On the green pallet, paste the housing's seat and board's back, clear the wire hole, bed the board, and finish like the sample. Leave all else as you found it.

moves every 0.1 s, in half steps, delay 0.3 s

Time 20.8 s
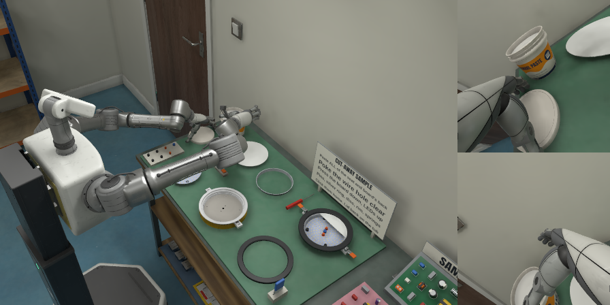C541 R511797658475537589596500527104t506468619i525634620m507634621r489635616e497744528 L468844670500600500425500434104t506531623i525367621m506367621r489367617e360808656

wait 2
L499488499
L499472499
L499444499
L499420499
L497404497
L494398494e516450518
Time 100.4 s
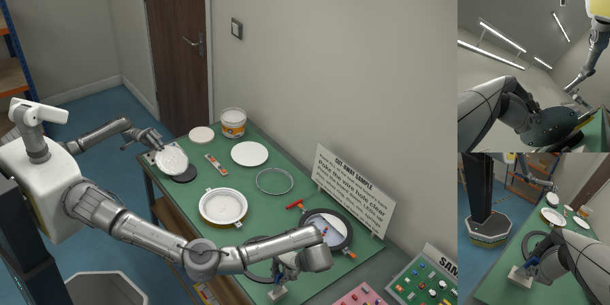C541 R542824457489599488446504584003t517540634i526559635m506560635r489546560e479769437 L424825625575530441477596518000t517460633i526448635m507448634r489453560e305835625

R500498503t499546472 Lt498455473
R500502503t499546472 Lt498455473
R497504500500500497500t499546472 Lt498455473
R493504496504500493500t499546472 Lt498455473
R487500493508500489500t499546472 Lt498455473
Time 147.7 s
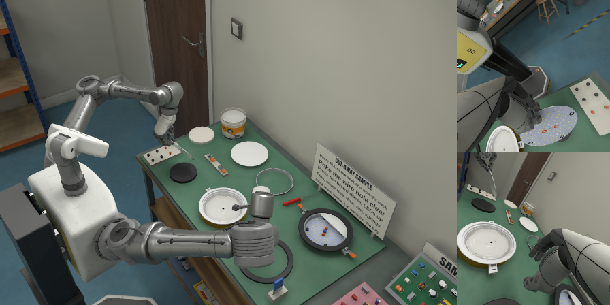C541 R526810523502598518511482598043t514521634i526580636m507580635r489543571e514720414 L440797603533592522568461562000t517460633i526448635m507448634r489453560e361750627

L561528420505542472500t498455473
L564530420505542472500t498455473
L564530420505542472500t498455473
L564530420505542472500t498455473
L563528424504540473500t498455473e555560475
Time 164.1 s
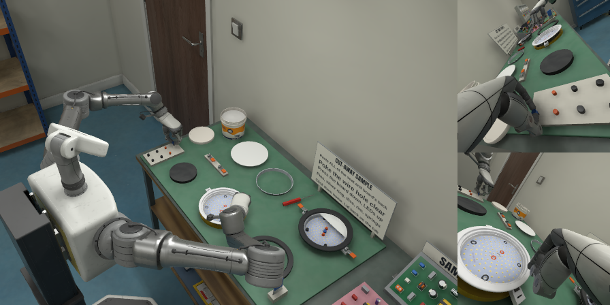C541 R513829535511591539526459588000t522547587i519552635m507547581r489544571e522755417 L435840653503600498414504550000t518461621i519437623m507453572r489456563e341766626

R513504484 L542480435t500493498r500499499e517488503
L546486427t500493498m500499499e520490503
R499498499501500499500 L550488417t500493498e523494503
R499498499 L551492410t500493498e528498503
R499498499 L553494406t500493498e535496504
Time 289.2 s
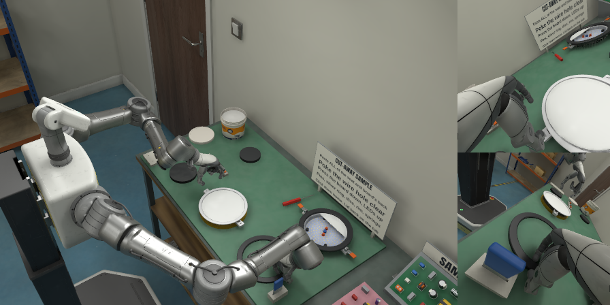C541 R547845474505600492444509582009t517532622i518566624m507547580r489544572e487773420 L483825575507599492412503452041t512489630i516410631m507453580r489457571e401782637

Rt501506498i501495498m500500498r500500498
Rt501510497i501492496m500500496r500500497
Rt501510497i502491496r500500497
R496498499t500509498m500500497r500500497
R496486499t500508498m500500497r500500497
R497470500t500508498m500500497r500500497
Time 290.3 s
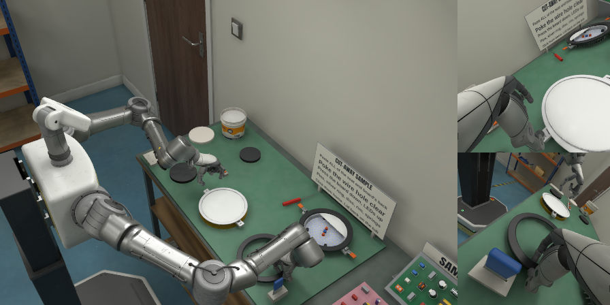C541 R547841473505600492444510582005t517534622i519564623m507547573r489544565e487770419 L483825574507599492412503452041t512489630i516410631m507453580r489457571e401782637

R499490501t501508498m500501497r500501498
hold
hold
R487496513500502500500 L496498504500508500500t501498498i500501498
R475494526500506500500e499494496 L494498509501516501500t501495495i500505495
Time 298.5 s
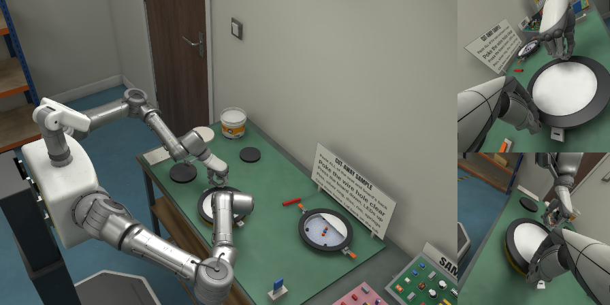C541 R501835530500600500476500597000t519544622i519558624m507547580r489543571e488773422 L489835576500600500404500528000t518457622i520444624m507453574r489456566e398776642

R499514493t500501500i500499500m500500497r500500497e500502500 L489516503
R500518492t500505498i501495498m500500497r500500497 L490518504
Rt501508497i502491497m500500497r500500497 L493518504t501495499i500505499
R499514496t501508497m500500497r500501497 Lt502493498i501508497m500499498r500499498
R497506500t500508497i501491497m500500497r500501497 L499506501m500500497r500499497
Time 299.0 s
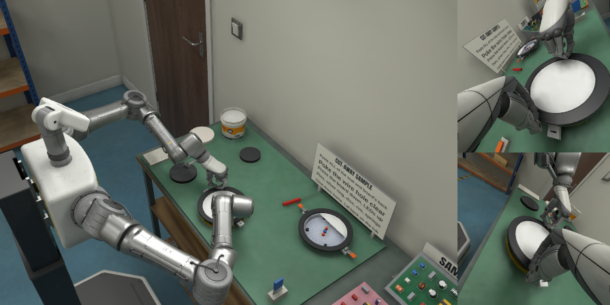C541 R501837529500600500476500597000t519545622i520557622m507547574r489544567e488773421 L488837576501600500404501528000t518457621i521444622m507453574r489456566e397778642

R494494503t500508497m500501497 L501494501t501493498i501508498m500500497
R496474504t501508497r500501498 L503474500t500493498m500500497r500499497
R494456506t501509497m500501498 L504456499t501492498
R493454504t501509497r500501499 L500454497t501492497m500499498r500499498e507464501
R494464503t501509497r500501499 L496464499t501492497i501507496
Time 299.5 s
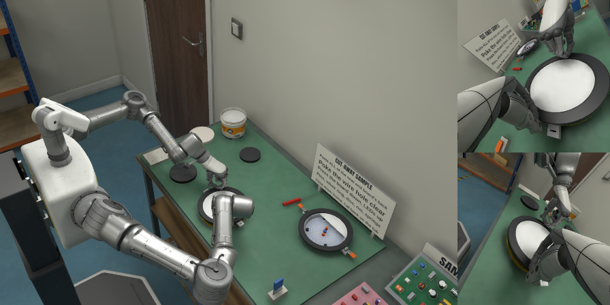C541 R501837529500600500476500597000t519545621i520556622m507547570r489545562e488773422 L488837576500600500404500528000t519457621i521446622m507453571r489455563e397778642

R497480500t501509497 L496482501t501492497
Rt501509496 L499494501t501492497
Rt501509496 Lt501492497
Rt500507497i501493497m500501499r500501499 Lt501495498i501505497m500499498r500499499
R497498503t501502499i501497499r500501498 L494498503t500499499i500501499m500500499r500500499
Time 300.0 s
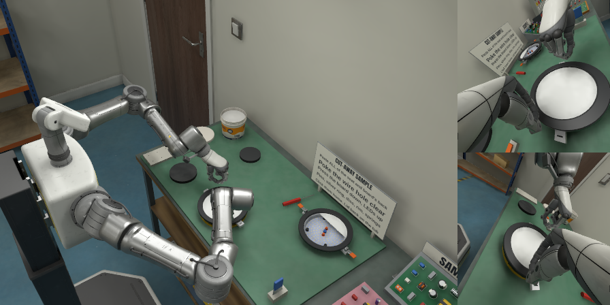C541 R500828530500600500476500597000t519545622i520556623m507548568r489546560e488768421 L489829576500600500404500528000t518457622i520446623m507451568r489453560e398771642

R496496513500506500500t500497500i500503500m500500502r500499501 L485496513500498500500t499503500i499496500m500500502r500501502
R495494528501514501500t498488500i499512500m500497505r500498505 L472494526500496500500t498511500i498487500m500501504r500501505
R489492557501526504500t497483500i498517500m499499509r500498508 L450490549500492500500t498515500i498482500m500502507r500503509
R487490582503536506500i498514500r500499506 L427486571500488500500i498485500m500501511r500501507
R485486598503544506500m500500507r500499506 L410484586500484500500m500501508r500501505e399482558
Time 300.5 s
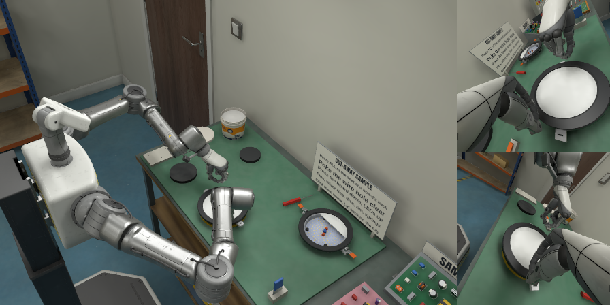C541 R501828531500600500478500597000t519544622i520557624m507549567r489547559e488769422 L488828577500600500404500527000t518458622i520444623m507451568r489454560e397771643

R484486605503548506500m500500505r500499505 L402484594500484500500m500500505r500501503e389478553
R484490608503550506500 L401484596500484500500e380470548
R486492609504550507500t500501500i500499500 L401482596499484501500e375466539
R484498608504550507500 L408482589500484503500i500501500
R484504608504550507500 L416484580501486501500
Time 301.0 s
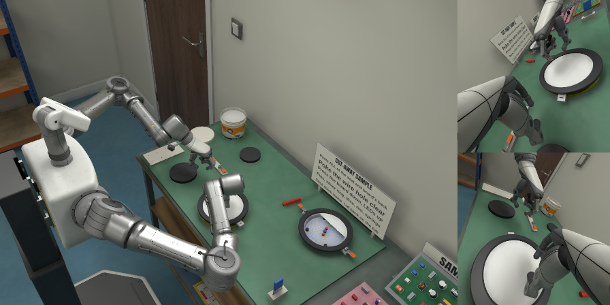C541 R498826552494600502510499599018t516527622i517575623m507547579r489544570e494778437 L469825595501600500401501516017t516473622i517425623m507453580r489456570e375768656

R484510608503550506500 L437490559501490501500
R484514608503550506500 L459492536499494501500
R485520606503550506500 L482496516t500499500
R487524602503550506500
R487522596504546504500e462524616 L500498497501500501500
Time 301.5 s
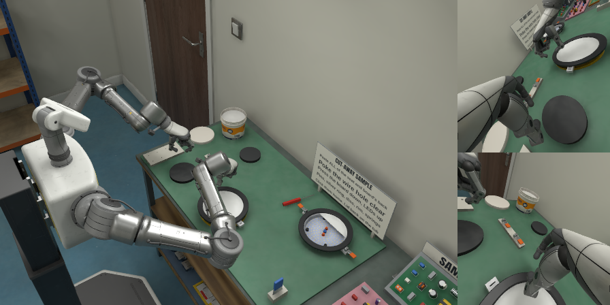C541 R494826580489599508553499585017t516528622i518574623m507547580r489544572e496793467 L447821617501600500400501503017t516473622i517426623m507453580r489457571e345760663

R485520586504542504500
R488514564503532503500
R493510538501520501500
R499502516
R499500501
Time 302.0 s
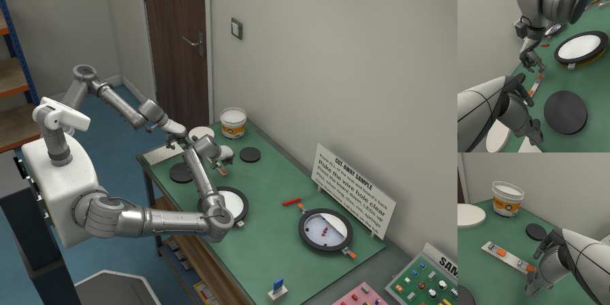C541 R491832607487598515583502555017t516528622i518574623m507547580r489544572e487800498 L445821619500600500400500502016t516472622i517426623m507453580r489457571e342759663

hold
hold
hold
hold
R501498496 L501498496
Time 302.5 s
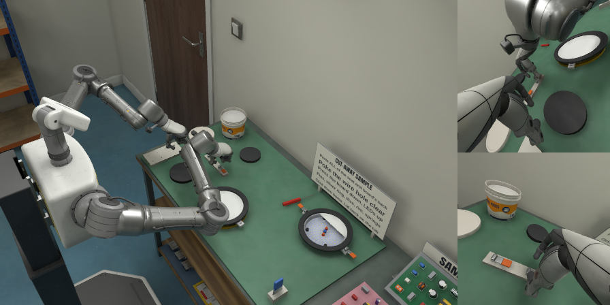C541 R490833613488598517588502548017t516528622i518574623m507547580r489544572e484802504 L445821619500600500400500502016t516472622i517426623m507453580r489457571e342759663

hold
R501498496
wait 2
R503510494
R506522494
R504530496
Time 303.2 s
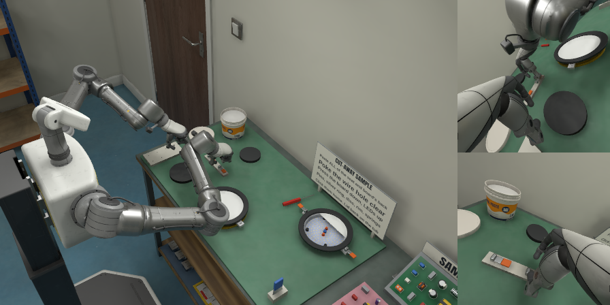C541 R490833612488598517588502548017t516528622i518574623m507547580r489544572e484802504 L445821619500600500400500502016t516472622i517426623m507453580r489457571e342759663

R500530497
R499526496501502499500
R499518496
R499510496
R499502499
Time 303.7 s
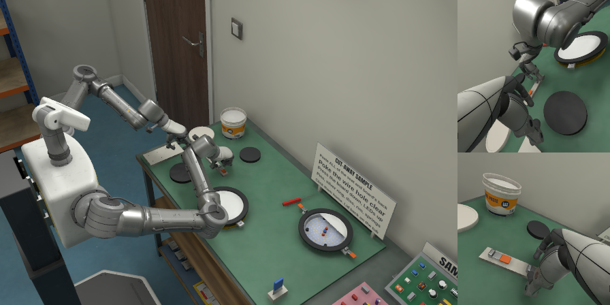C541 R491839612488598517588502548017t516528622i518574623m507547580r489544572e483805503 L445821619500600500400500502016t516472622i517426623m507453580r489457571e342759663

hold
Rt500502500i500499500
Rt501505500i501495500
hold
Rt501505500i500495500
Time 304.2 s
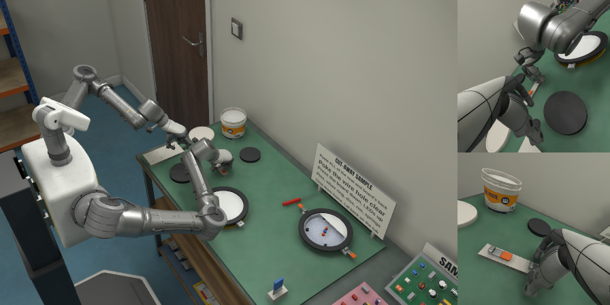C541 R491842612489598517588502547017t516528622i518574623m507547580r489544572e482806502 L445821619500600500400500502016t516472622i517426623m507453580r489457571e342759663

Rt501505500i500495500
Rt501505500i500495500
Rt501505500i501495500
Rt500499500i501495500
Rt500508497i501492496m500500499r500500499
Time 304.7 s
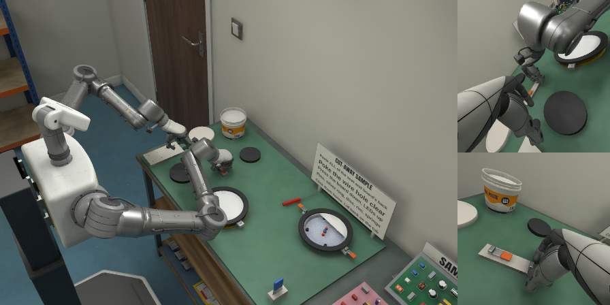C541 R491842612489598517588502547007t517534622i518568624m507547580r489544572e482806502 L445821619500600500400500502016t516472622i517426623m507453580r489457571e342759663

Rt502517493i503485491m500500496r500500497
Rt503525489i504479487
R500494497t503524490m500500497r500500497
R500488497t503524490m500500497r500500497
R500482497t503524490m500500497r500500497
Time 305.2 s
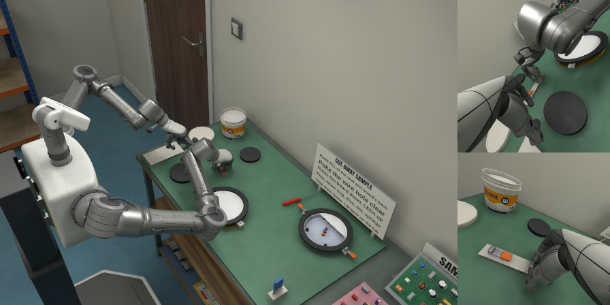C541 R491842612489598517588502547002t517537622i519563623m507547578r489544570e482806502 L445821619500600500400500502016t516472622i517426623m507453580r489457571e342759663

R500478497t503524490m500500497r500500497e507484504
R500466497t503524490m500500497r500501497
R500458497t503524490m500500497r500501497
R500458497t503523489m500500497r500501497
R500466497t503523489m500501497
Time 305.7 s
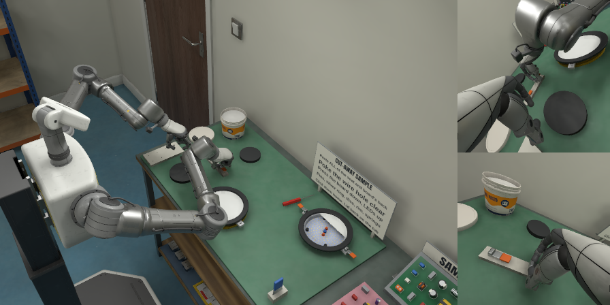C541 R491839612489598518588502547001t518538622i520563623m507547573r489544565e483805503 L445821619500600500400500502016t516472622i517426623m507453580r489457571e342759663

R500470494t503523489r500501498
R501472487t503523490
R509478459500498500500t503523490i503480489r500501499
R519486429t503524490e525498438
R526494408499498501500t503524489e527502415
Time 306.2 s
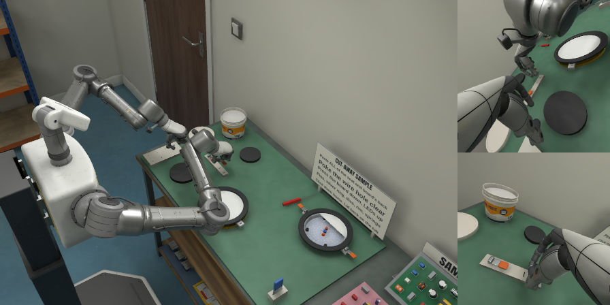C541 R491830612489598517588502547002t518538622i520563623m507548568r489545561e485800503 L445821619500600500400500502016t516472622i517426623m507453580r489457571e342759663

R527498401499496501500t503524489e523504405 L501498496
R527500398t503524489e517504402 L510502501504494501500
R527500398500496500500t503524489e513500398 L520506505509486503500
R529500396t503524489e509496397 L534512511514478503500
R527500398499496501500t503524489e505492395 L545516514517472503500
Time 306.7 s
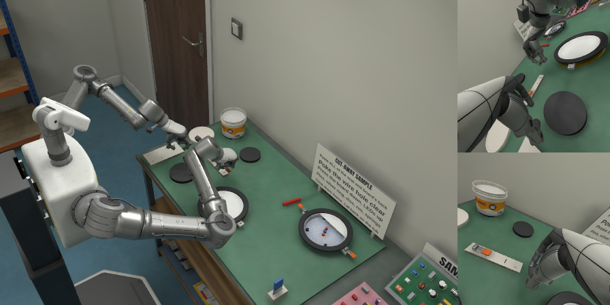C541 R496827594489598517587502549002t518538622i519563623m507548568r489546560e490800486 L445821619500600500400500502016t516472622i517426623m507453580r489457571e343759663

R527500398t503524489e499490395 L551518514518468504500
R527500398499496501500t503524489e495484394 L551518514521468504500
R527500398t503524489e490478395 L550518515521468504500
R526498399500498500500t503524489 L551518516521468504500
R526498402500498500500t503524489 L551518516521468504500
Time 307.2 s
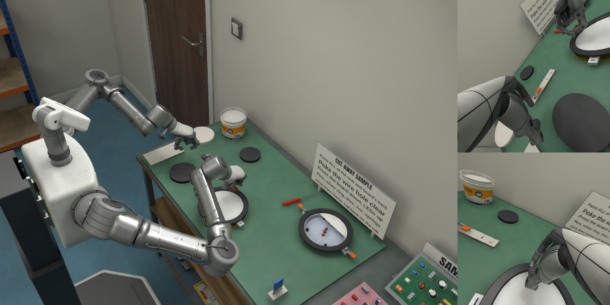C541 R504827567488598517586501551002t518538622i519563623m507548568r489546560e492799458 L455825623496599511402498481016t516472622i517426623m507453580r489457571e357765661

R525500404499496501500t503524489 L553518518521468504500
R519506415t504524489 L550520518521468504500e584512460
R512510431t504524489 L548518516521470504500e583510455
R505512449500500500500t504524489 L540514514517476503500
R501510465t504524489 L527510510511482503500
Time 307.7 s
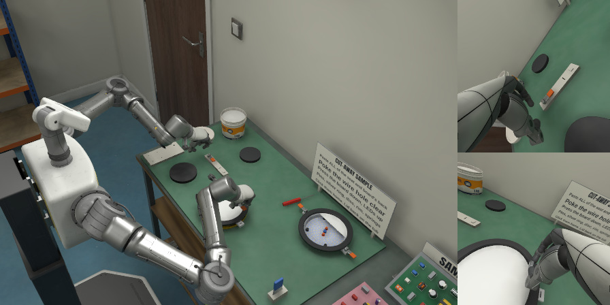C541 R511827541487598516584502554002t518538622i519563623m507548568r489546560e487792430 L468830628486596526412500453016t516472622i517426623m507453580r489457571e379770654

R498504482t504524489 L511504506
Rt504524489 L503500503503498500500
Rt504524489
Rt504524489
Rt504524489
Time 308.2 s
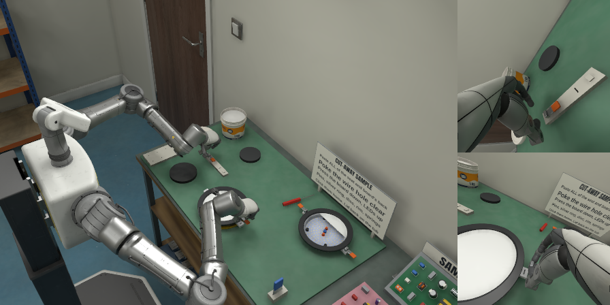C541 R513830528487598516584502554002t518538622i519563623m507548568r489546560e482788418 L477833631477591533422503437016t516472622i517426623m507453580r489457571e393773646

Rt504524489
R497498503t504524489 L496498501
R496498504t504524488
Rt504524488 L496498501
Rt504524489
hold
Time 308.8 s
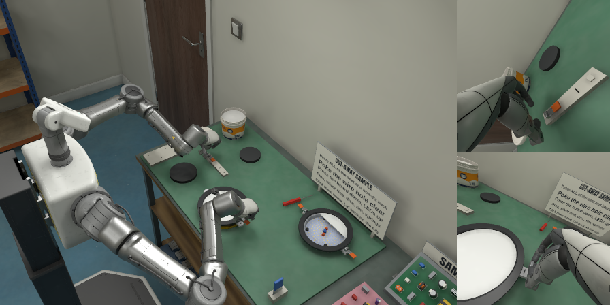C541 R513830529487598516584502554002t518538622i519563623m507548568r489546560e482788418 L477833632477591534422504437016t516472622i517426623m507453580r489457571e393773646

hold
R496510501
R496522504
R496526504
R496522504
R496516501
R497510500
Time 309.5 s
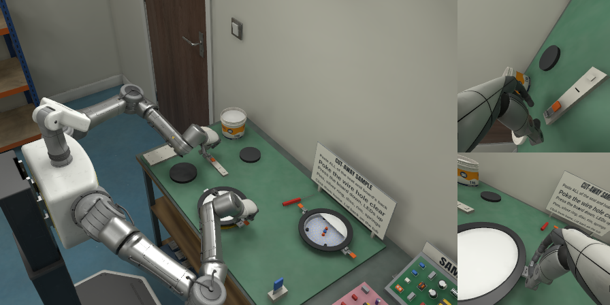C541 R513833529487598516584502554002t518538622i519563623m507548568r489546560e482790419 L477833632477591534422504437016t516472622i517426623m507453580r489457571e393773646

R497506500
R497504500
R497502500
hold
hold
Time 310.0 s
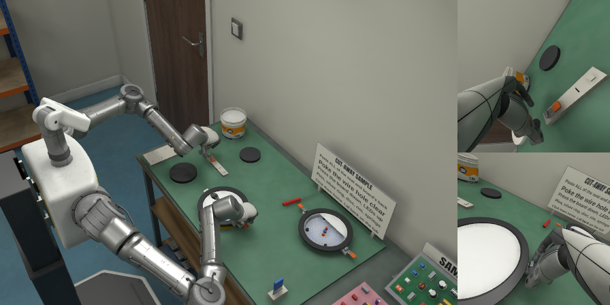C541 R512837530487598516584502554002t518538622i519563623m507548568r489546560e481793419 L477833632477591534422504437016t516472622i517426623m507453580r489457571e393773646

R499490499
R500478497
R500470497
R500470497
R499480499
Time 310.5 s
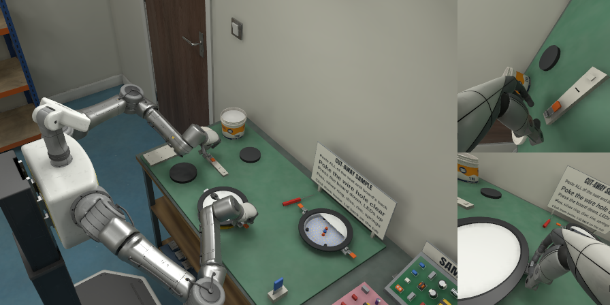C541 R513837529487598516584502554002t518538622i519563623m507548568r489546560e481793419 L477833632477591534422504437016t516472622i517426623m507453580r489457571e393773646

hold
hold
hold
R494510503
R492520506
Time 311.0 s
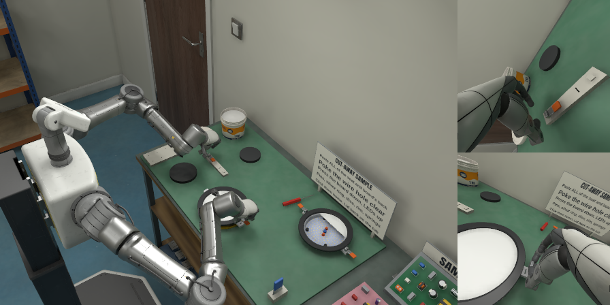C541 R513832529487598516584502554002t518538622i519564623m507548568r489546560e482790419 L477833632477591534422504437016t516472622i517426623m507453580r489457571e393773646

R492522506
R493518504
R496514501
R497510500t504524488i504481490
R497508500
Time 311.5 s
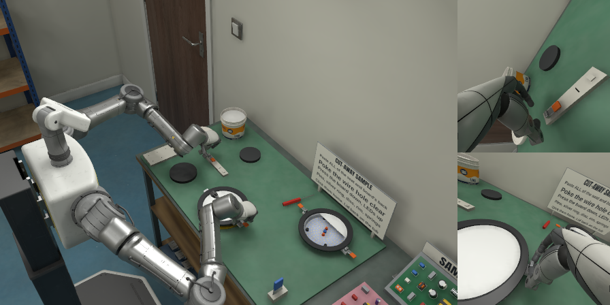C541 R512836530487598516584502554002t518538622i519564623m507548568r489546560e481792419 L477833632477591534422504437016t516472622i517426623m507453580r489457571e393773646

R496510501
R496508501
hold
hold
R497494500t504523490e506490503
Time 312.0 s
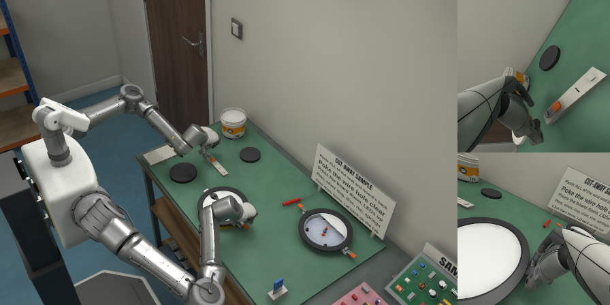C541 R512837530487598517584502554002t518538621i519564623m507548568r489546560e481794419 L477833632477591534422504437016t516472622i517426623m507453580r489457571e393773646

R499484499
R500474497
R499470496t504524489
R497480497
hold
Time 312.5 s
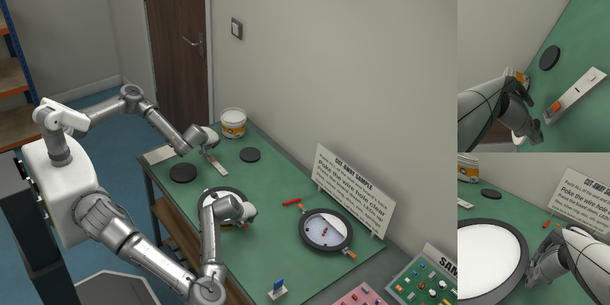C541 R512836530487598516584502554002t518538622i519564623m507548568r489546560e481792419 L477833632477591534422504437016t516472622i517426623m507453580r489457571e393773646

R499496501
hold
hold
hold
R494508503500498500500
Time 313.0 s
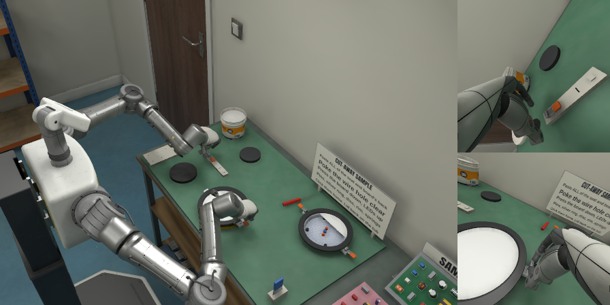C541 R512833529487598516584502554002t518538622i519564623m507548568r489546560e482790419 L477833632477591534422504437016t516472622i517426623m507453580r489457571e393773646

R493520504
R492522506
R494518506501500501500
R497512503
R497510500
R496512501
